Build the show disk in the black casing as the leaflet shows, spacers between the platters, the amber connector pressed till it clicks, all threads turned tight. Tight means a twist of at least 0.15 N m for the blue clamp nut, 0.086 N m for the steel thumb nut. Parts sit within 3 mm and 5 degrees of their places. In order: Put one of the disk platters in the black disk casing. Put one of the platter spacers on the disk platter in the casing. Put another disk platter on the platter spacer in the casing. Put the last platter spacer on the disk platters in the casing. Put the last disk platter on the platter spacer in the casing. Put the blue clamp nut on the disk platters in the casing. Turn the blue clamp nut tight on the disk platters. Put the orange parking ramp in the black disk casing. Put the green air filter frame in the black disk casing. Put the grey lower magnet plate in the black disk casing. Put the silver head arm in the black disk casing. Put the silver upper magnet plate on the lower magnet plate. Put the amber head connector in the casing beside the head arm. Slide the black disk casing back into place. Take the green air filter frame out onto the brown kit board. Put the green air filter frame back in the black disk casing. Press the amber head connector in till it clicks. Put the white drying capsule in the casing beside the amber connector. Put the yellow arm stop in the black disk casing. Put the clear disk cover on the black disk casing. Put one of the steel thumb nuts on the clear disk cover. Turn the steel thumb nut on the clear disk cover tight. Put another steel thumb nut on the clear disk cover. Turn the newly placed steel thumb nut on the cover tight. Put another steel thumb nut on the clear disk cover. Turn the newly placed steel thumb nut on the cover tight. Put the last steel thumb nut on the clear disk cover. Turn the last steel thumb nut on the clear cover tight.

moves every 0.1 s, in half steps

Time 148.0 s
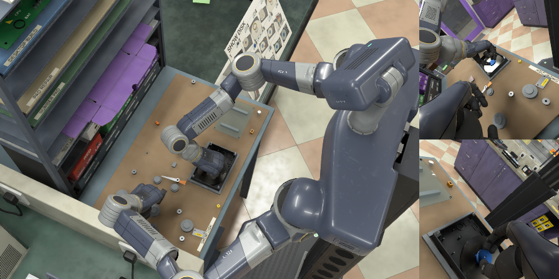C561 R511856417500600500599500489017t516533622i523565624m506566624r491541559l479540553e538784464 L466840376500600500442500419021t517479607i517428608m506456574r490459566l478461559e497773301

R502512499500522500500
R502512499500536500500t501512496i500496499m499493498r499501499
R502514499501560502500
R502514499499582503500t503514495i499496498m500492497l500501499e545528559
R503514501499592503500e558528568
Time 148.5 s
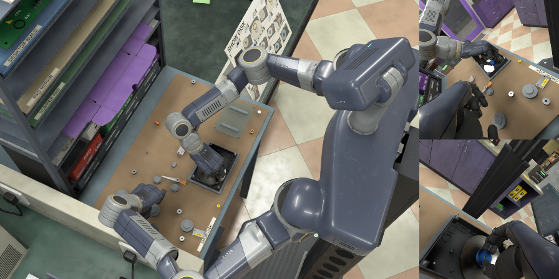C561 R511856417500600500585500448015t512534622i524562623m506565624r490542558l478541553e544788473 L466840376500600500442500419021t517479607i517428608m506456574r490459566l478461559e497773301

R501514502500594500500t505515494i499497499m500492497r500501499e568534566
R501514502500596500500t507517494i499496499l500500499e574536560
R502512504500590500500e575532553
R504512505500556500500
hold
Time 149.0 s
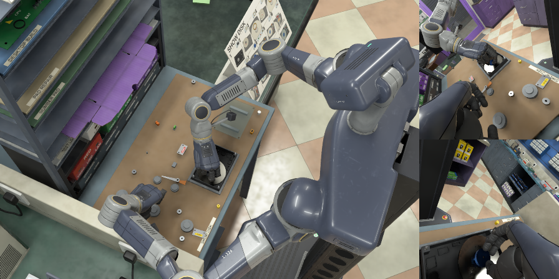C561 R510856417500600499526499403010t505537621i524562622m506562623r490543557l478541552e560795487 L466840376500600500442500418021t517479607i517428608m506456574r490459566l478461559e497773301

Rt512515495m500494498r500500499
hold
Rt511514496
Rt511507498i499500501m500499499r500499501l500499501
Rt508493502i500508503m500508501r500498504l501498503
Rt507483503i500513503m501513502r500498508l501498507
Rt507480504i500515504m501513503
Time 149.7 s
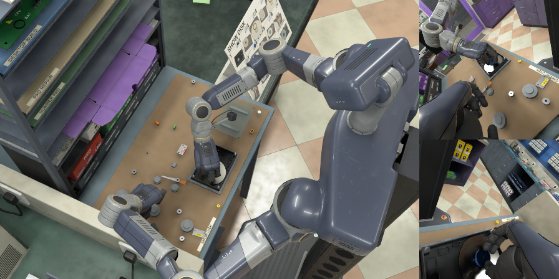C561 R511856417500600499526499403014t507535621i523563622m506565623r490541559l478540553e561795488 L466840376500600500442500419021t517479607i517428608m506456574r490459566l478461559e497773301

Rt509478504i500510502
R503512507502502499500t511477503i500503500m500503500r500500502l500500502
Rt510484502r500500502
R502508504t503496500
Ri500499500
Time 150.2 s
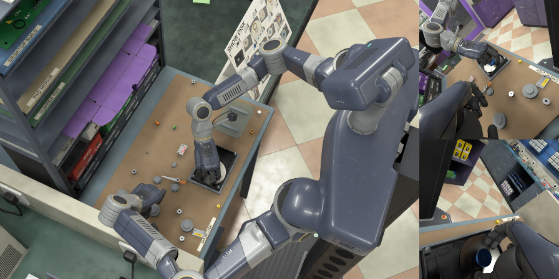C561 R511857417500600500525500403048t517513624i524577625m507576625r490540566l479539559e561795488 L466840376500600500442500419021t517479607i517428608m506456574r490459566l478461559e497773301

Rt499507500i500498500m500498500
Rt499517498i499494499m500494499r500500497l500500498
Rt500528495i499489498m499489497l501500497
Rt500530493i499488498m499489497r500500497
Rt500516496r500500497l501501497
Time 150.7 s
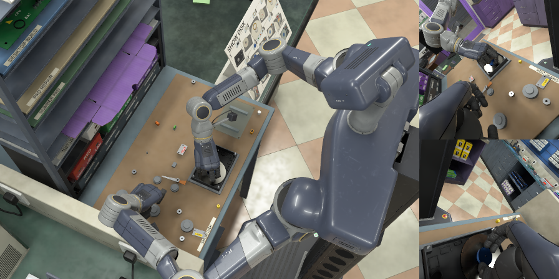C561 R511857418500600500525500403026t517527623i523569624m506568623r490540564l479539557e561795488 L466840376500600500442500419021t517479607i517428608m506456574r490459566l478461559e497773301

R504498498t500507499i500496500m500498501r500500497
R504488498t500498501i500501501m501503502r500500497l500500498
R504474498t500493501i500503501m501505502r500500497l500500498
R504464500t499489501i500508501m500509501r500501500l500501500
R503462501t499490501r500500504l500499503
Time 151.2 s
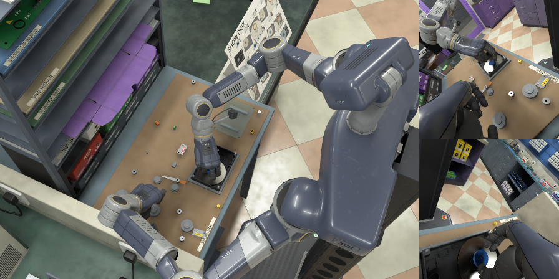C561 R511852417500600500525500403033t516523624i523572625m506572625r490540559l479540554e561793489 L466840376500600500442500418021t517479607i517428608m506456574r490459566l478461559e497773301

R503466501m500504500l500499504
R503480501
Rr500500502l500500502
Rr500500502l500500502
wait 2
Rt500497501i500505501m500496498
